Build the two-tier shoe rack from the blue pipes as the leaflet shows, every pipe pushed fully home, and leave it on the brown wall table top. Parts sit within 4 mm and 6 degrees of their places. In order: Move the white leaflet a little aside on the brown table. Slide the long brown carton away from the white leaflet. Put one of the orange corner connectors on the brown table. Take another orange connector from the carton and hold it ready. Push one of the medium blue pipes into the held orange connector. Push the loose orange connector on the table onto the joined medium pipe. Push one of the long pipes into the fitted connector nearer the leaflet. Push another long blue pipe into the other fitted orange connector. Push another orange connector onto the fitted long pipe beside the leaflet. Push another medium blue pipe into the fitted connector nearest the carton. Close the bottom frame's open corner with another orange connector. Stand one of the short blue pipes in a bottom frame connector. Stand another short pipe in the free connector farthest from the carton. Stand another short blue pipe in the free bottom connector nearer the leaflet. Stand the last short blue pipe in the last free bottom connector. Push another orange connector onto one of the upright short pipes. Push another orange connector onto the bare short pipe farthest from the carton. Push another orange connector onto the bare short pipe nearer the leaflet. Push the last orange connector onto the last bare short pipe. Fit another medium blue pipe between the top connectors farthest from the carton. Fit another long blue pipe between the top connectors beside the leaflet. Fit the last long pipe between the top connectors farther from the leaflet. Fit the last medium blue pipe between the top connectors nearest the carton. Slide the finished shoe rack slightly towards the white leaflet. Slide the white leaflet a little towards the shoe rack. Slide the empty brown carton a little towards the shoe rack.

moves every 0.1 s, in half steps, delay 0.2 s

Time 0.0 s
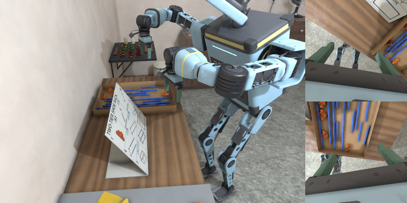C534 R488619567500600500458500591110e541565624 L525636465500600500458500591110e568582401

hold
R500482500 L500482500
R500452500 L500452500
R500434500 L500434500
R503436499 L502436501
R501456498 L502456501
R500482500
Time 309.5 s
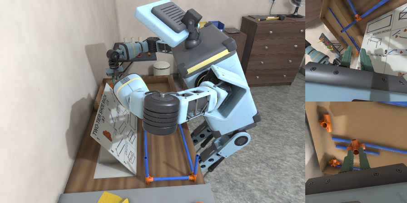C534 R436668554499599485585508551015e503611603 L472637466499571571431551448022e504580359

R546466402477462510500
R548468403477462510500
R546466402476464512500
R546468402475464514500
R546468404475466516500e491506490
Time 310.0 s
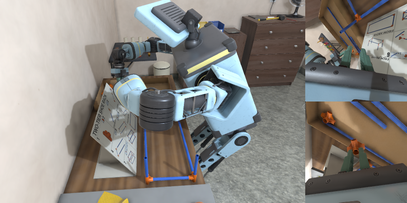C534 R449659527500593463560529574015e503613602 L472638467498571571431551448022e503581359

R546466404476466518500e488504487
R548464405476466518500e485508483
R548466405475468520500e481512478
R546466404476470523500
R544466408476472523500
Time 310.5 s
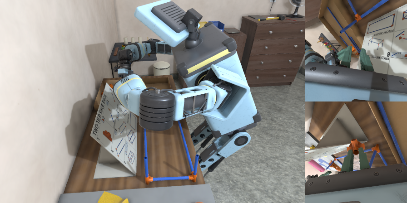C534 R462650501501582443528554579015e499615598 L472638467498570571431551448022e503580359

R539470423480476518500
R529478442485482516500
R514488469492490510500
R504498491
R500500500
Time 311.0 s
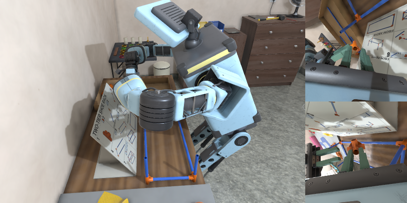C534 R472642480501571430499570571015e494618591 L472638467498571571431551448022e503580359

hold
R500500500
hold
L500506506
L500516517502500501500
L500520523501500503500
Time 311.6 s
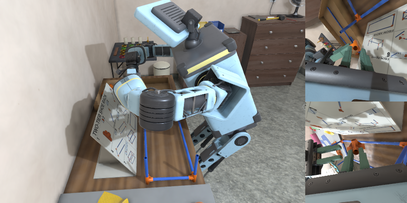C534 R472642480501571430499570571015e494618591 L472639468498570571431551448022e502581360

L498518521501500503500
L500516517
L499516514
L500510511
L500504504
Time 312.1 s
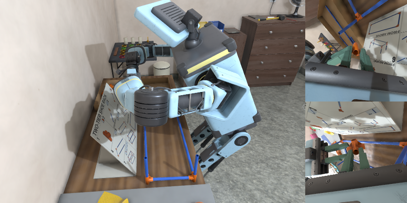C534 R472642480501571430499570571015e494618591 L472643473498570572430550449022e498581365

hold
L500500500
L500500500500500500478
hold
hold
hold
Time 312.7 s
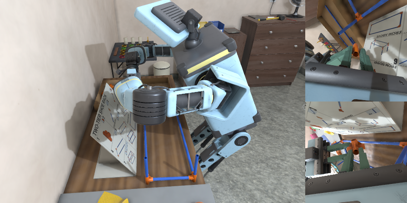C534 R472642480501571430499570571015e494618591 L472644474497570572430550449016e498581365

hold
hold
R500500500500500500511
hold
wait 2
R499492508 L501496486497506503500
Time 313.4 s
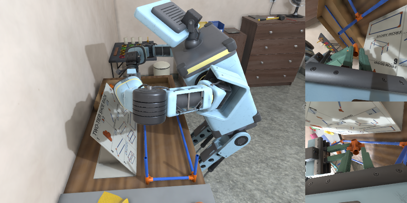C534 R472642480501571430499570571026e494618591 L472644474498570572430550449015e498581365

R500478522 L501490458488514508500
R501470530 L503484431479524515500
R501468530 L508484409471536521500e540488464
R500476523 L508488396464546520500e539486466
L508488391463550518500e535492471
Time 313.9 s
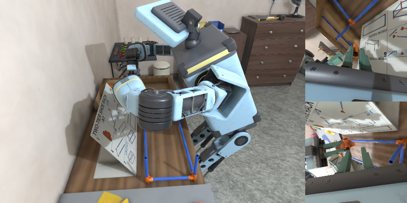C534 R472637485501571430499570571026e496617594 L473642462500577563420538454015e502581360

R499500502 L506488391464552516500e534490474
L506488391465554512500e529490479
L508486391467554509500e525492484
L508486390468556505500e525490486
L507486389470558501500
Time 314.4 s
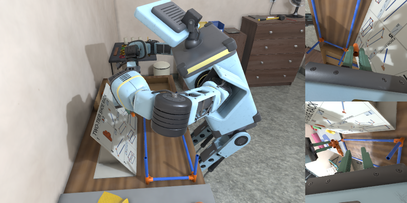C534 R472635487501571430498570571026e497615596 L475638430511595530401513495015e514578351

L507484389469558497500
L507484389471558493500
L507482389471558491500e516496491
L506486395473554487500e514498492
L506494406478548485500e511502494
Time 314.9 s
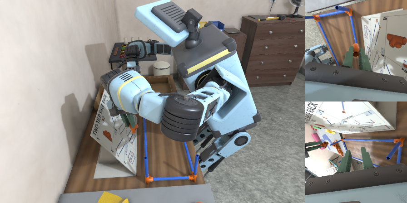C534 R472635487501571430499570571026e497615596 L477633399521598495413521544015e519578347

L503512431484536487500
L500532466490518494500
L500536489
L499518497
L500504500
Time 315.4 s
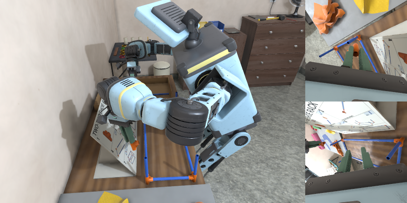C534 R472635487501571430499570571026e497615596 L478638384525594477429535562015e521581345

hold
hold
L511506487
L523512474
L528512472
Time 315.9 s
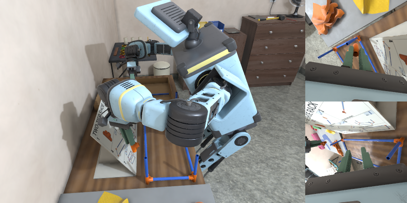C534 R472635487501571430499570571026e497615596 L479639383525594477429534562015e522581344

L525510475
L515508484
hold
hold
hold
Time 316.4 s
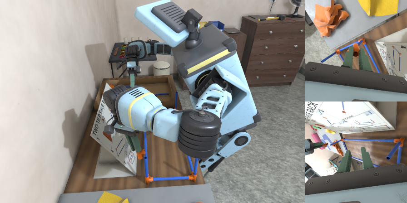C534 R472635487501571430499570571026e497615596 L484641378525594477429534562015e528585340

L508500507
L514502514
L517504517
L515504517
L509504510
L504506501
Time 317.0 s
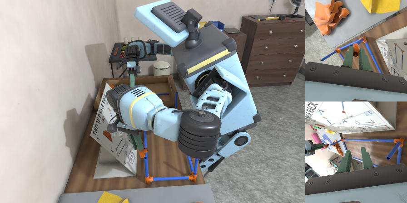C534 R472635487501571430499570571026e497615596 L486641381525594477429534562015e528585340

L503508499
L503508499
L501506498
L501506498
L503504499
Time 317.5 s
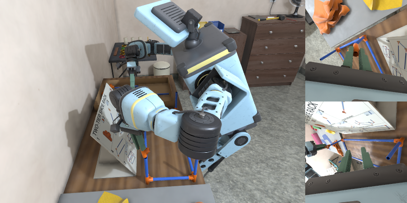C534 R472635487501571430499570571026e497615596 L488643382525594477429534562015e528586340

L503500497
L503498497
hold
L503500497507500509500
L507500494516500519500
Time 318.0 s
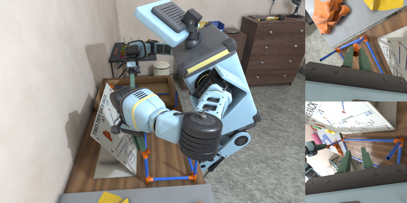C534 R472635487501571430499570571026e497615596 L488644381525594477429534562015e529587339

L509500493520500525500
L507502492522500526500
L507504494521500523500
L505502498516500519500
L503502499508500512500
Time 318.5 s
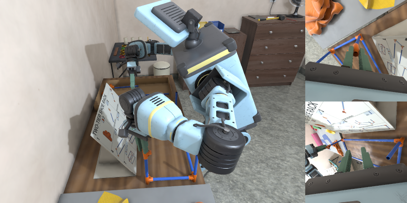C534 R472635487501571430498570571026e497615596 L490644379507600493425509565015e547596333

L501504498503500503500
hold
hold
hold
L500504500
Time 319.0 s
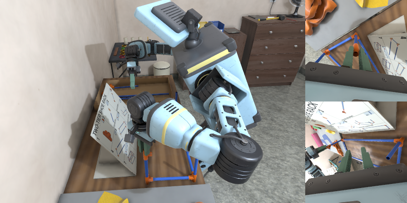C534 R472635487501571430499570571026e497615596 L491645379500600499425500566015e551599332

L500508500
L500508500
L500508500
L500508500
L500506500
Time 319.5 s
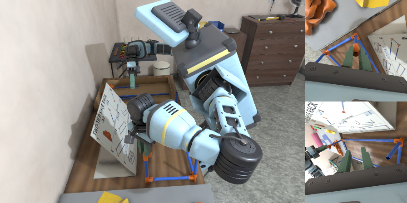C534 R472635487501571430499570571026e497615596 L491646379500600499425500566015e551599332

hold
hold
hold
L500504500
L500506500
L500506500
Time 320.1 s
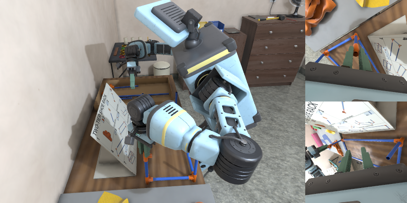C534 R472635487501571430499570571026e497615596 L491647379500600499425500566015e551599332

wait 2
L500504500
L500502500500500500510
L501502498500500500508
hold
L500500500
R495502502501502498497 L499494502
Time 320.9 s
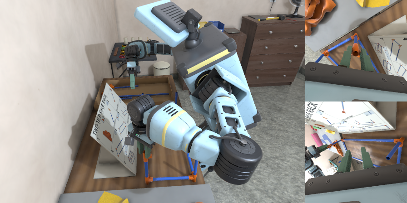C534 R472635487501571430499570571026e497615596 L491648379500600499425500566023e551600332

R477516515509514488500 L499476504
R455532528518526477500 L498458510502494501500
R435542539525538469500e486484486 L493454536511478500500
R424550546529546464500e481478482 L487458566522462498500
R420552551531552465500e479484477 L483462588530448494500
